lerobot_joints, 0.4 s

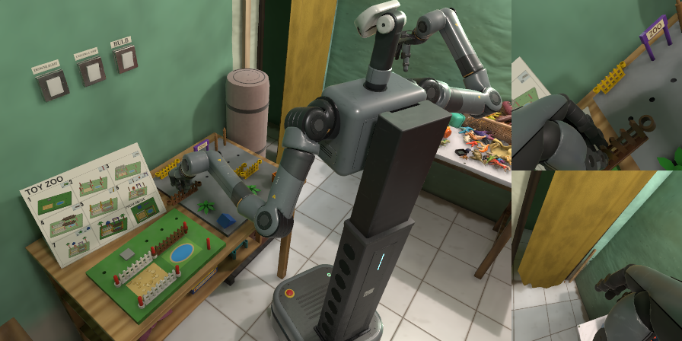R joints -28 68 66 122 -105 98 -156, 359 -451 485, 0 -1 -100, 92 -39 0, 96, tips 17 -13 122, 29 106 123, 6 107 125, -18 107 121. L joints -28 31 16 118 28 -59 13, 391 507 137, 0 1 -100, -95 -31 -1, 0, tips 17 -39 123, 24 -55 125, 6 -54 124, -13 -42 57. Torso joints 753. Base. Camera -659 782 1107, 67 -38 -64, -47 -88 3
{"right_j1.pos": -28.4, "right_j2.pos": 68.4, "right_j3.pos": 66.0, "right_j4.pos": 121.9, "right_j5.pos": -104.9, "right_j6.pos": 97.8, "right_j7.pos": -156.2, "right_grip.pos": 100, "right_thumb_x.pos": 16.9, "right_thumb_y.pos": -12.7, "right_thumb_z.pos": 121.9, "right_index_x.pos": 29.1, "right_index_y.pos": 106.0, "right_index_z.pos": 123.5, "right_middle_x.pos": 5.6, "right_middle_y.pos": 107.0, "right_middle_z.pos": 124.6, "right_ring_x.pos": -18.0, "right_ring_y.pos": 106.8, "right_ring_z.pos": 121.1, "left_j1.pos": -27.8, "left_j2.pos": 31.1, "left_j3.pos": 16.4, "left_j4.pos": 117.7, "left_j5.pos": 28.0, "left_j6.pos": -58.9, "left_j7.pos": 13.4, "left_grip.pos": 0, "left_thumb_x.pos": 16.5, "left_thumb_y.pos": -38.7, "left_thumb_z.pos": 122.7, "left_index_x.pos": 24.1, "left_index_y.pos": -54.5, "left_index_z.pos": 124.9, "left_middle_x.pos": 5.6, "left_middle_y.pos": -53.7, "left_middle_z.pos": 123.8, "left_ring_x.pos": -13.5, "left_ring_y.pos": -42.2, "left_ring_z.pos": 57.0, "t1.pos": 753.5, "forward.pos": 0.0, "left.pos": 0.0, "turn_left.pos": 0.0}

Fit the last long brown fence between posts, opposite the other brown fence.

{"right_j1.pos": -28.4, "right_j2.pos": 68.4, "right_j3.pos": 66.0, "right_j4.pos": 121.9, "right_j5.pos": -104.9, "right_j6.pos": 97.7, "right_j7.pos": -156.2, "right_grip.pos": 100, "right_thumb_x.pos": 16.8, "right_thumb_y.pos": -12.7, "right_thumb_z.pos": 121.9, "right_index_x.pos": 29.1, "right_index_y.pos": 105.9, "right_index_z.pos": 123.5, "right_middle_x.pos": 5.6, "right_middle_y.pos": 107.0, "right_middle_z.pos": 124.6, "right_ring_x.pos": -18.0, "right_ring_y.pos": 106.8, "right_ring_z.pos": 121.1, "left_j1.pos": -43.8, "left_j2.pos": 28.5, "left_j3.pos": 24.5, "left_j4.pos": 124.3, "left_j5.pos": 37.4, "left_j6.pos": -53.3, "left_j7.pos": 5.6, "left_grip.pos": 0, "left_thumb_x.pos": 19.8, "left_thumb_y.pos": -61.9, "left_thumb_z.pos": 112.5, "left_index_x.pos": 23.2, "left_index_y.pos": -40.0, "left_index_z.pos": 118.6, "left_middle_x.pos": 5.6, "left_middle_y.pos": -43.9, "left_middle_z.pos": 118.7, "left_ring_x.pos": -13.3, "left_ring_y.pos": -41.5, "left_ring_z.pos": 57.5, "t1.pos": 753.5, "forward.pos": 0.0, "left.pos": 0.1, "turn_left.pos": 0.0}
